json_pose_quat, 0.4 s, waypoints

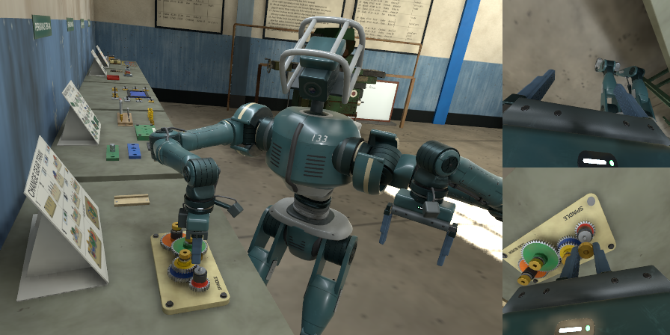R 495 -47 112, 1 0 -100, 78 62 1, 25. L 273 372 209, -1 0 -100, 0 -100 0, 110. Base. Camera 1051 427 607, -80 -50 -34, -56 82 10
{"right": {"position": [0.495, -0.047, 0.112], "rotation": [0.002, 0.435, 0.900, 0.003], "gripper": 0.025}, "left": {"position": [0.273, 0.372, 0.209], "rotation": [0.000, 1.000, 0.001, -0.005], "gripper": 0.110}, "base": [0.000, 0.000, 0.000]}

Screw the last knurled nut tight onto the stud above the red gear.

{"right": {"position": [0.492, -0.044, 0.106], "rotation": [0.006, 0.436, 0.900, -0.005], "gripper": 0.015}, "left": {"position": [0.272, 0.373, 0.209]}}
